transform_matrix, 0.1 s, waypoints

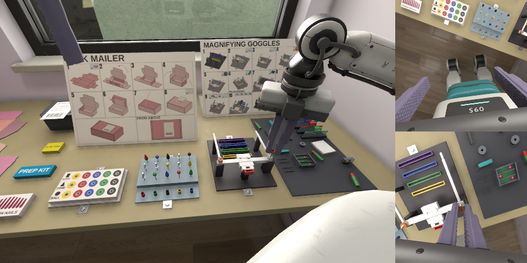R 297 -385 94, 0 0 -100, -84 -55 0, 12. L 304 27 386, 0 0 -100, 0 -100 0, 128. Base. Head -33 40. Camera 141 -47 417, 64 -42 -64, -55 -84 0
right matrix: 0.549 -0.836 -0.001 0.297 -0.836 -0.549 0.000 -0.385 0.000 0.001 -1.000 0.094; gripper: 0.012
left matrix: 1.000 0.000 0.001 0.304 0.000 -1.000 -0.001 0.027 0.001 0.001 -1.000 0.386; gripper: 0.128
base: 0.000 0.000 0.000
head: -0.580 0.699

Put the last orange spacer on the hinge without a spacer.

right matrix: 0.548 -0.836 0.000 0.297 -0.836 -0.548 0.000 -0.385 0.000 0.000 -1.000 0.092; gripper: 0.000
left matrix: 1.000 0.000 0.000 0.303 0.000 -1.000 -0.001 0.026 0.000 0.001 -1.000 0.385
head: -0.563 0.686
